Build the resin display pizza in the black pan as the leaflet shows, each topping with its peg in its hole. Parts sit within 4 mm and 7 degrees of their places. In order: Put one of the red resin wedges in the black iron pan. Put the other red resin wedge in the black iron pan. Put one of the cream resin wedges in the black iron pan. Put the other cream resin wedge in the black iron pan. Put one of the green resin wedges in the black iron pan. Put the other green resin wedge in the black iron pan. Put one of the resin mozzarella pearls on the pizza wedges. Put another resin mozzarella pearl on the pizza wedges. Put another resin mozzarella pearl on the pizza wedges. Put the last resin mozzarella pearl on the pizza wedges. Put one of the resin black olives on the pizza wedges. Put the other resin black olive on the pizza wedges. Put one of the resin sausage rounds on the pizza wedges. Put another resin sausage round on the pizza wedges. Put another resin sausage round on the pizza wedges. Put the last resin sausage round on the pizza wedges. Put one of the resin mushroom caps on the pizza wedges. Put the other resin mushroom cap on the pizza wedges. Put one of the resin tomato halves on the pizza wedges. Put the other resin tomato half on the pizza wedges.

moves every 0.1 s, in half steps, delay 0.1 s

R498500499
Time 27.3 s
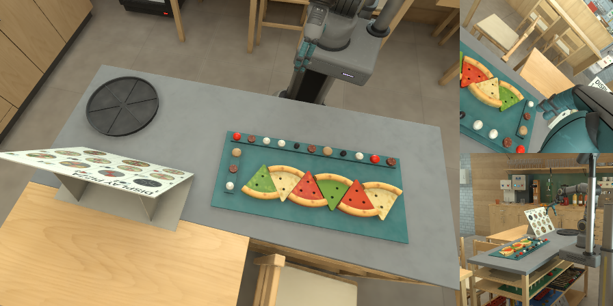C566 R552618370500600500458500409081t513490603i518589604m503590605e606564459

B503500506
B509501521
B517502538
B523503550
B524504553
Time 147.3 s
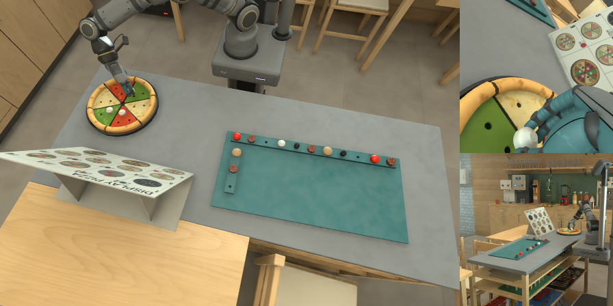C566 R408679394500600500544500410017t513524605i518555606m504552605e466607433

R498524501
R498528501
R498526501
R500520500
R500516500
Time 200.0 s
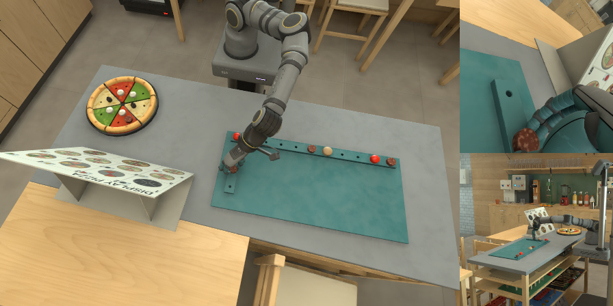C566 R505685317500600500410500456023t513521604i517557605m503556605e551629406

Rt500503500i500499500
Rt500508498i500497499m500498499
Rt501513496i500495498m500497498
R498498499t501514496i500494498m500496498
R498488499i500493498m500495498
R496474501i500492498e499494502
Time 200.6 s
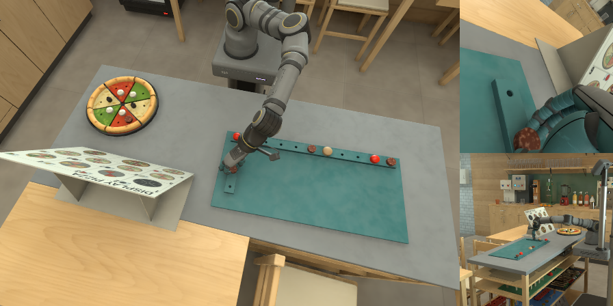C566 R505685317500600500410500456021t513523604i518557605m503556605e551629406

R486456506500502500500t500508498i500495499m500496499e497486503
R469446512500506500500e494480505
R436452527500512500500e489472503
R405464541500518500500m501496499e485474500
R381480551500522500500
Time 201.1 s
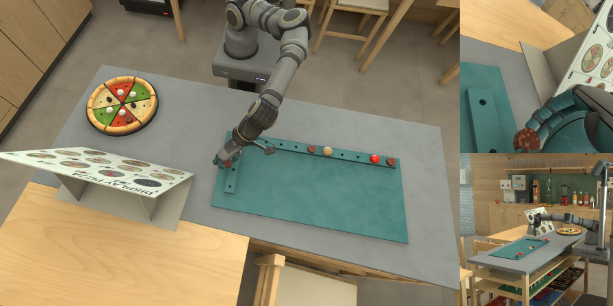C566 R496676321500600500408500461021t513523604i518557605m503556605e550624406

R370490554500524500500
R367498557500526500500t501510498i499494499m500495499
R367500557500526500500t501511497i499493498
R367500557500526500500m500495498e457494477
R367500557500524500500e450498473
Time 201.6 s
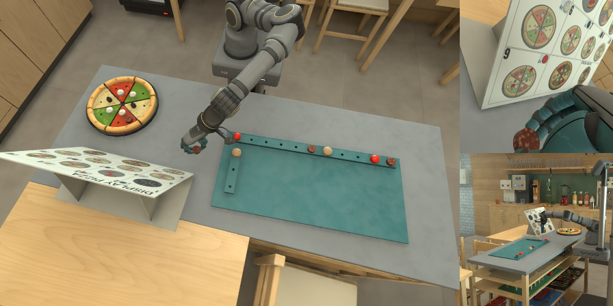C566 R472675332500600500403500476021t513523604i518556605m503556606e544621404

R365500557500524500500t501509498i500495499
R367498557500526500500m500496499
R367498557500526500500t500509498
R367498557500526500500
R367500557500524500500
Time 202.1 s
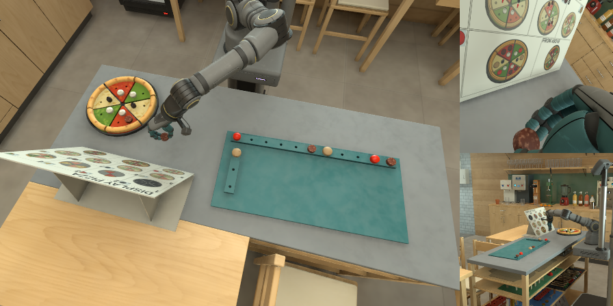C566 R445675343501600500400501494021t513522604i518556605m503556605e532621399

R367500557499524502500e415516477
R367500557499524502500
R367500557499524502500
R369502556500524500500
R374508555500524500500
